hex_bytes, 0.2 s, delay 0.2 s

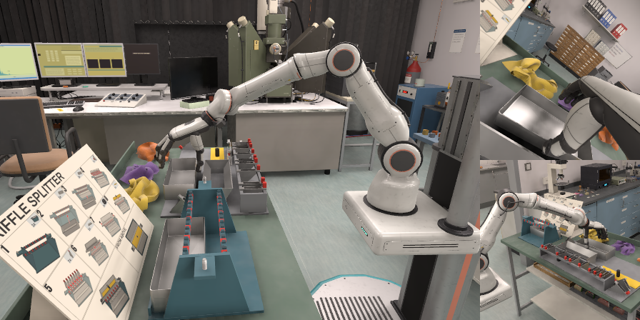R -221 422 1080, -17 99 0, -98 -17 -10, 115, tips 21 -1 176, 30 135 178, 6 135 178, -18 136 173, -39 134 152. Base. Camera 509, 0 35 94, 100 -1 0

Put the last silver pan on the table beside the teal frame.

8007E98D58008008002898057EE800800800800800800800800800800800800800800800800
